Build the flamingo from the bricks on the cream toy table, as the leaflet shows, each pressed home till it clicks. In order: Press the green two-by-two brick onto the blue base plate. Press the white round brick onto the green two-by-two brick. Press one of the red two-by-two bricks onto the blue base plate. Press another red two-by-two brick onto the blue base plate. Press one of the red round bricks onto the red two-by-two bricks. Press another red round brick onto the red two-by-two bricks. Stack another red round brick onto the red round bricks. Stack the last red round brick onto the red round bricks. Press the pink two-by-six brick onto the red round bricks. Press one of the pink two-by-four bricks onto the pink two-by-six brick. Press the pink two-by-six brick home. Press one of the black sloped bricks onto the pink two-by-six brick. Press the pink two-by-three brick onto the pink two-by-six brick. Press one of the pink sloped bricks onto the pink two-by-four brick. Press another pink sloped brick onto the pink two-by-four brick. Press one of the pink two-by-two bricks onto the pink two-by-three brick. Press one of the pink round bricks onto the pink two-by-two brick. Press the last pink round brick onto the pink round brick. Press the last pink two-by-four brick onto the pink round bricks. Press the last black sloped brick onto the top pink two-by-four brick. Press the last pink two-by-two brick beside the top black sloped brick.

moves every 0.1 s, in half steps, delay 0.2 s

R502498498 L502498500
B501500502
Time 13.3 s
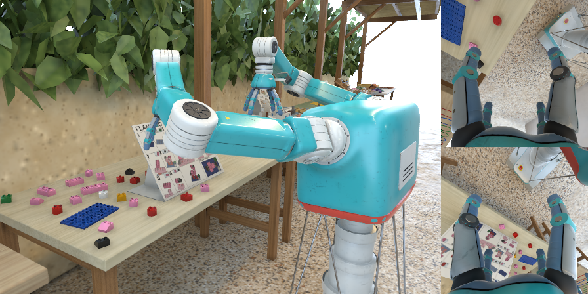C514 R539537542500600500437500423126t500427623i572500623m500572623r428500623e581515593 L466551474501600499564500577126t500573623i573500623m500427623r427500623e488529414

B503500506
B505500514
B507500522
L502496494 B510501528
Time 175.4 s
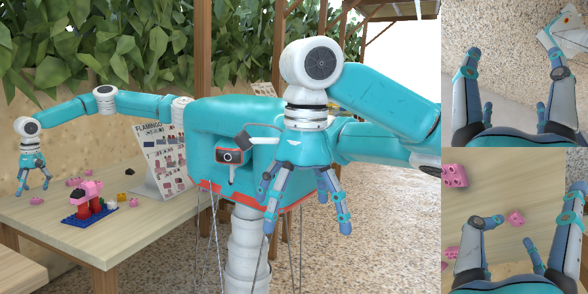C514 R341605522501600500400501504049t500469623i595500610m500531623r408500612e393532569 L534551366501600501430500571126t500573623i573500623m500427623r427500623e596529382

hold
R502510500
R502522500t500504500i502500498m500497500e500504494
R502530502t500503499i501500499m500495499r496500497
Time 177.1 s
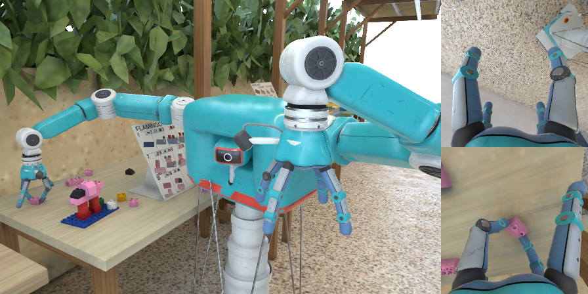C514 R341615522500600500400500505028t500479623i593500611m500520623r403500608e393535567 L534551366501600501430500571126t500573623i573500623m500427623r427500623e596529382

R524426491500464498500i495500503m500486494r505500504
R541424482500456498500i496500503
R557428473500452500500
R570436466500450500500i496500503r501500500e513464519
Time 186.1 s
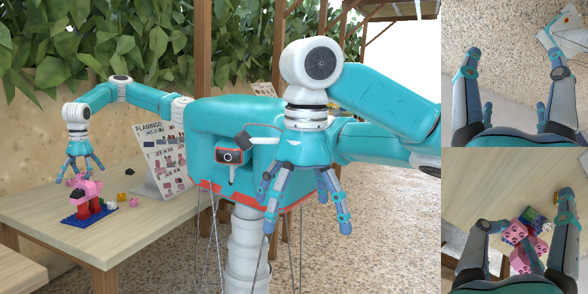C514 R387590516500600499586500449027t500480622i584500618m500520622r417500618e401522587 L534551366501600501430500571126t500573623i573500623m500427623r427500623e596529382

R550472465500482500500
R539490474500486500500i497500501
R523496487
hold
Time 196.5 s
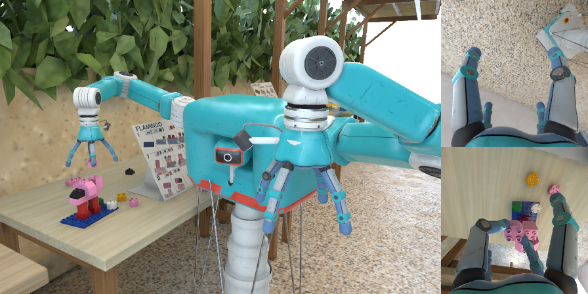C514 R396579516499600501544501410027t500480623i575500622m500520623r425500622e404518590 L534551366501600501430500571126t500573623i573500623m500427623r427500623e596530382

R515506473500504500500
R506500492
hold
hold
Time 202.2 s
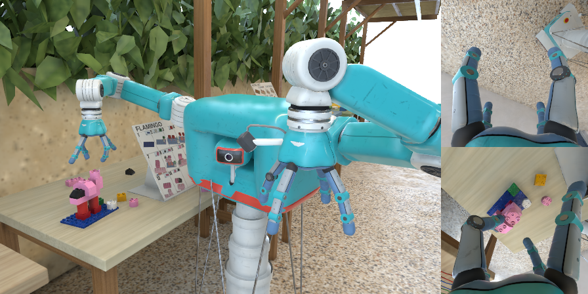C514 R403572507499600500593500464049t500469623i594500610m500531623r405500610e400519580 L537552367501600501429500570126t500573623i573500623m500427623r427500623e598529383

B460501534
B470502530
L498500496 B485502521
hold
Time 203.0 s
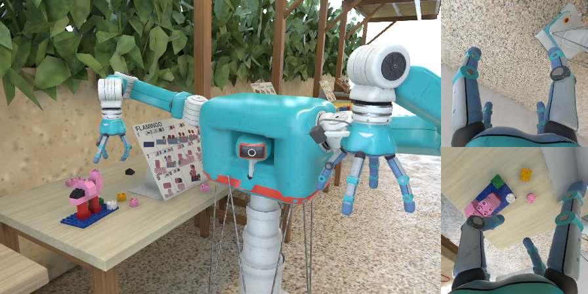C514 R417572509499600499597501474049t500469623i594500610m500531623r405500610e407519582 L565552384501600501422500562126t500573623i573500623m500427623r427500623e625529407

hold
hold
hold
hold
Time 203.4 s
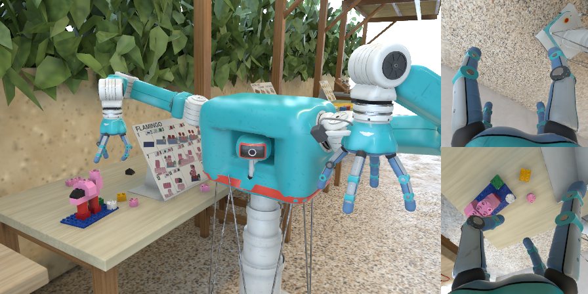C514 R417572509499600499597501474049t500469623i594500610m500531623r405500610e407519582 L565551384501600501422500562126t500573623i573500623m500427623r427500623e625529408

B500500500
Re504488500
Re506480502
Re508474502
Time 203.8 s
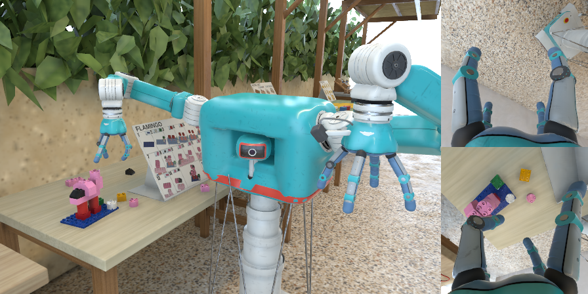C514 R417572509499600499597501474049t500469623i594500610m500531623r405500610e407519582 L565551384501600501422500562126t500573623i573500623m500427623r427500623e625529408

Re510472499
Re510474499
Re510474497
Re510474497
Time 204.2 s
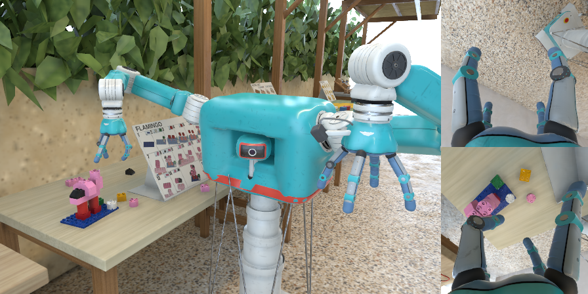C514 R417572509499600499597501474049t500469623i594500610m500531623r405500610e409513582 L565551384501600501422500562126t500573623i573500623m500427623r427500623e625529408

Re510476497
R502498500e510474497
Re510474497
Re512472495
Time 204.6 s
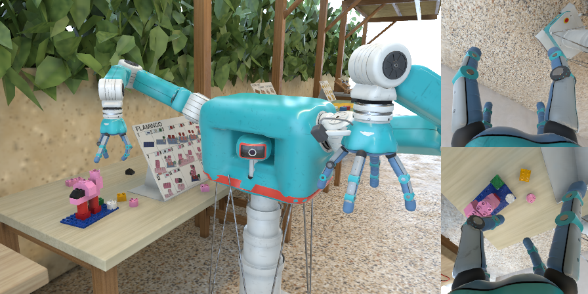C514 R417572509499600499597501474049t500469623i594500610m500531623r405500610e411508581 L565551384501600501422500562126t500573623i573500623m500427623r427500623e625530408

Re514470495
Re516468491
Re516468493
hold
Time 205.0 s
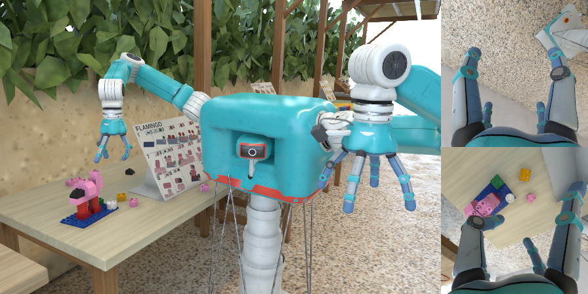C514 R417572509499600499597501474049t500469623i594500610m500531623r405500610e414501580 L565551384501600501422500562126t500573623i573500623m500427623r427500623e625529408

hold
hold
R506516508500494500500
R513536513500488500500
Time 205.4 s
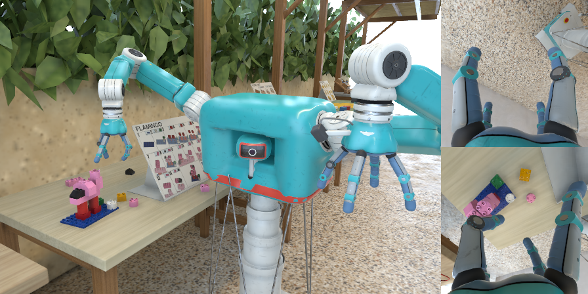C514 R417572509499600499597501474049t500469623i594500610m500531623r405500610e416497579 L565551384501600501422500562126t500573623i573500623m500427623r427500623e625529408

R517552517500484498500e484532505
R519562521500480498500e478546509
R519570525500478500500e480544509
R521574525500480500500
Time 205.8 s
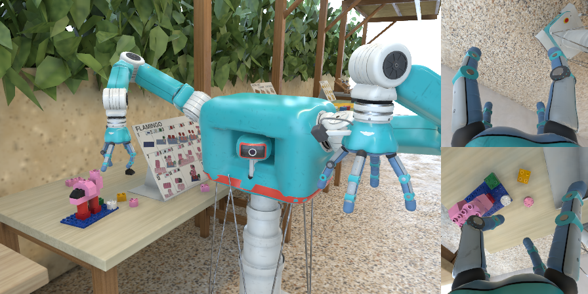C514 R420581512500600500599500484049t500469623i594500610m500531623r405500610e414501580 L565551384501600501422500562126t500573623i573500623m500427623r427500623e625529408

R523574525500486500500
R523570525e486530493
R519558521
R515546517
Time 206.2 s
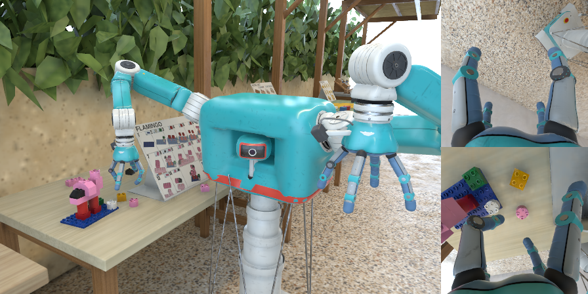C514 R425598517500600500600500496049t500469623i594500610m500531623r405500610e410509580 L565551384501600501422500562126t500573623i573500623m500427623r427500623e625529408

R511526509
hold
hold
hold
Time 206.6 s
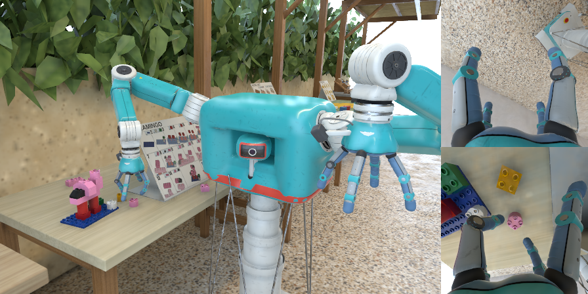C514 R428606520500600500600500496049t500469623i594500610m500531623r405500610e408513578 L565551384501600501422500562126t500573623i573500623m500427623r427500623e625529408

hold
R500510502502502500500
R500524502t500503500i502500498m500496500
R500532500t500502500m500496499r499500499
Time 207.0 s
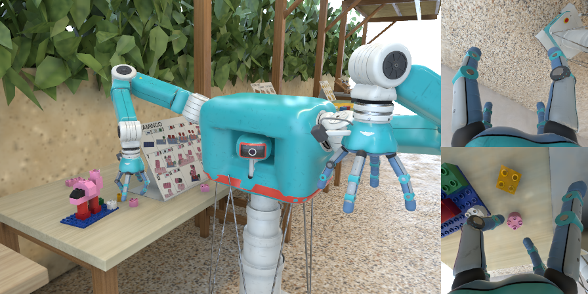C514 R428607520500600500600500496049t500469623i594500610m500531623r405500610e408513578 L565551384501600501422500562126t500573623i573500623m500427623r427500623e625529408

R500532500t500505499i500500499m500491498r501500501
R500524500t500503501i503500498m500496501r498500498
R500514500t500503501m500497501r498500498
R500506502t500503501m500497501
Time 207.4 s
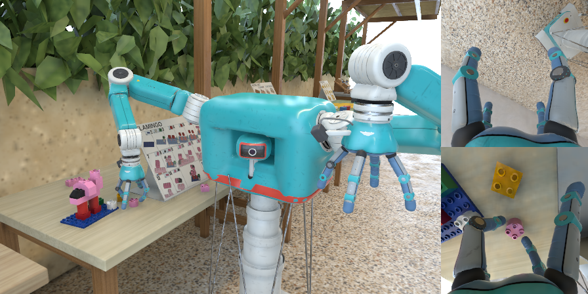C514 R428614520501600501600499495039t500473622i592500612m500525622r406500611e406516574 L565551384501600501422500562126t500573623i573500623m500427623r427500623e625529408

Rt500505500m500495500
Rt500505500m500495500
Rt500505500m500495500
Rt500501499m500498499
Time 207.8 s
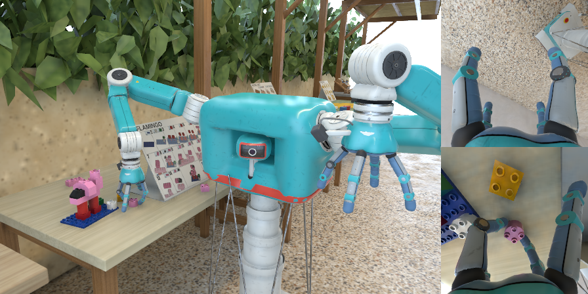C514 R427615520501600501600500495031t500477623i594500610m500522623r406500611e406517573 L565551384501600501422500562126t500573623i573500623m500427623r427500623e625529408

Rt500505498i501500499m500493497r499500499
R502494500t500509496i498500502m500487494r501500501
R500478498t500511495i495500504m500485493r504500503
R496456498498500502500i494500505r505500504
R490440495i494500504m500485493r506500504
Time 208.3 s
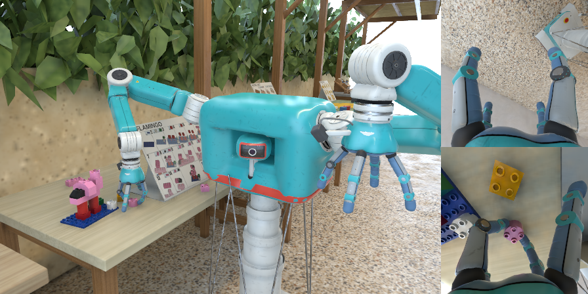C514 R428615520500600500600500495028t500479623i594500611m500520623r407500611e406517573 L565551384501600501422500562126t500573623i573500623m500427623r427500623e625529408

R481430489500500500500i495500504r506500504
R473420485i496500503r505500503
R469414484500502500500i495500503r505500503
R465410482500510500500i498500501r505500503
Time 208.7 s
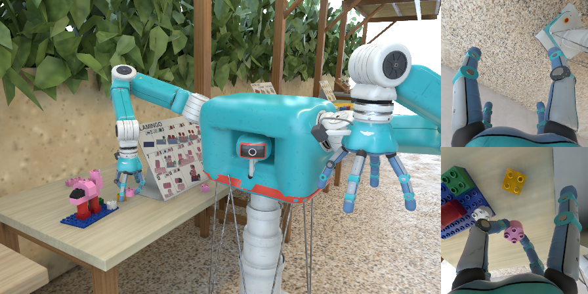C514 R425603519499600500600501495027t500480623i587500616m500520623r414500616e408513579 L565551385501600501422500562126t500573623i573500623m500427623r427500623e625529408

R463410482500520500500r505500503
R459414480500524500500i498500501r504500502
R455420476500524500500
R447442475502524500500i496500502r502500501e501484478
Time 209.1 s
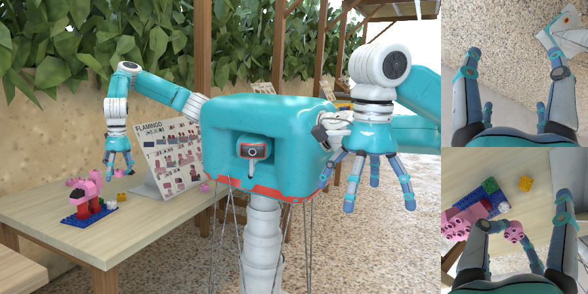C514 R417584514499600500599501488027t500480623i583500618m500520623r419500620e411509584 L565551384501600501422500562126t500573623i573500623m500427623r427500623e625529408

R440468473500522500500e498486470
R449500479500518500500i497500501r502500501
R465522486500514500500i497500501
R484520495500508500500
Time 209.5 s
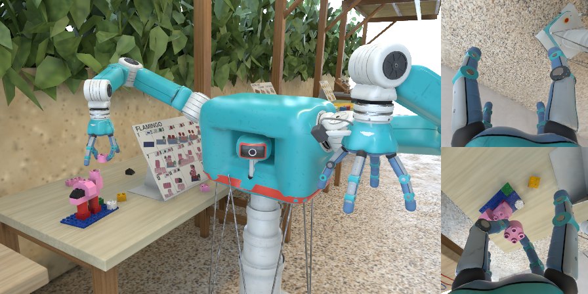C514 R405572509500600500595500470027t500480623i580500620m500520623r422500621e412506580 L565551384501600501422500562126t500573623i573500623m500427623r427500623e625529408

R496506500i497500501
hold
hold
hold
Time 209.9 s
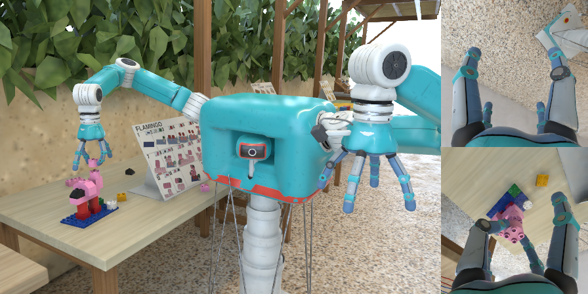C514 R401576507500600500593500464027t500480623i577500621m500520623r423500622e410506577 L565551384501600501422500562126t500573623i573500623m500427623r427500623e625529408

hold
hold
hold
R500496502
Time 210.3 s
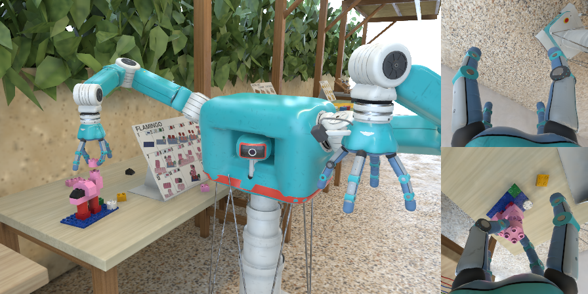C514 R401576507500600500593500464027t500480623i575500622m500520623r423500622e410506577 L565551384501600501422500562126t500573623i573500623m500427623r427500623e625529408

hold
hold
hold
R502504502500502498500t500516492i502500499m500476486r499500499
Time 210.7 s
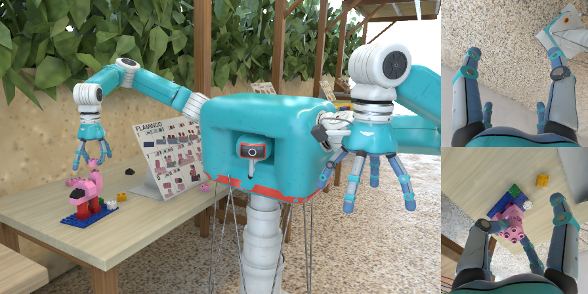C514 R401575507500600500593500464027t500480623i575500622m500520623r423500622e411506577 L565551384501600501422500562126t500573623i573500623m500427623r427500623e625529408

R500510502t500524486m500466476
R500514502502502498500t500525485i501500500m500465475r500500499
R500514502r501500500
R500512502500500500500i499500501r501500501
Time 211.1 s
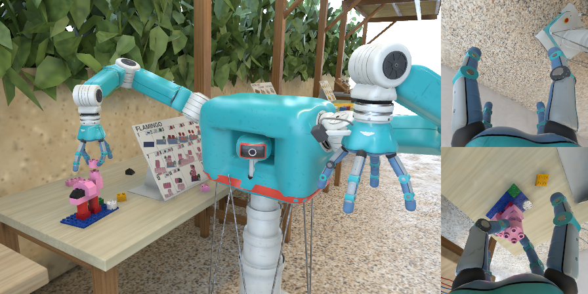C514 R401577507501600500593499463026t500480623i576500621m500519622r423500621e410507577 L565551384501600501422500562126t500573623i573500623m500427623r427500623e625529408

R500508502m500466476r501500501
hold
hold
R504498500
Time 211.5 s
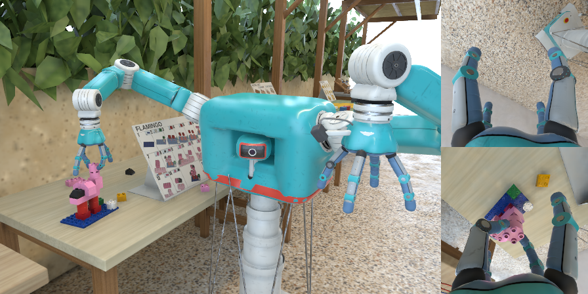C514 R401580507501600501593499463025t500480622i576500622m500519622r424500621e410508576 L565551384501600501422500562126t500573623i573500623m500427623r427500623e625529408

hold
hold
hold
R502502502
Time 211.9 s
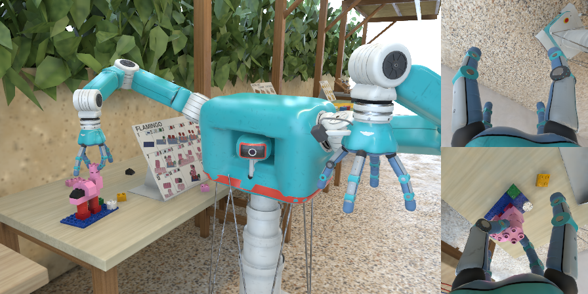C514 R401580507501600501593499463025t500480622i576500622m500519622r424500622e410508576 L565551384501600501422500562126t500573623i573500623m500427623r427500623e625529408

R502506502
R502508502
R502510500
R502510502
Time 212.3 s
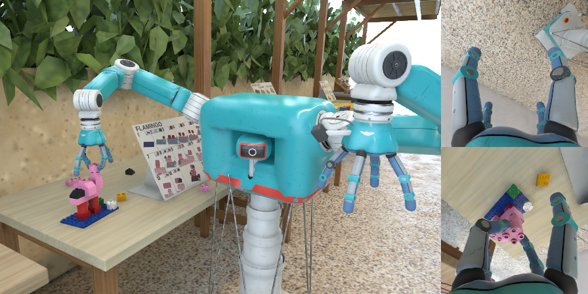C514 R401580507501600501593499463025t500480622i576500622m500519622r424500622e410508576 L565551384501600501422500562126t500573623i573500623m500427623r427500623e625529408

R500510502
R500510502
R502510502
R502510502
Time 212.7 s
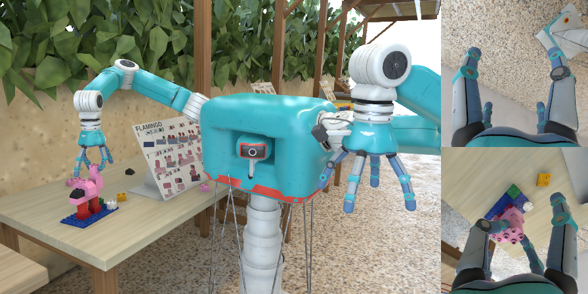C514 R401581507501600500593499463025t500480622i576500622m500519622r424500622e410508576 L566551385501600501422500562126t500573623i573500623m500427623r427500623e625529408

R500510502
hold
hold
R500500500t500513494m500481491
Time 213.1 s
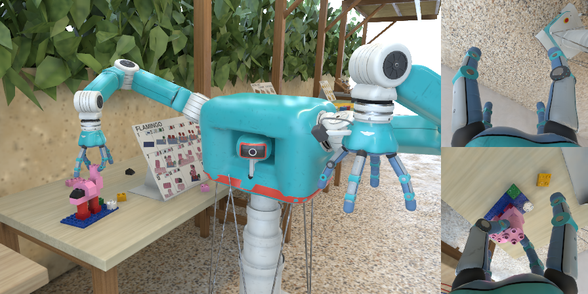C514 R401581507501600500593499463025t500481622i576500622m500519622r424500622e410508576 L566551385501600501422500562126t500573623i573500623m500427623r427500623e625529408

Rt500499500m500499500
R500500502t500499500m500501500
R500496502t500498500m500502500
Rt500497500m500503500
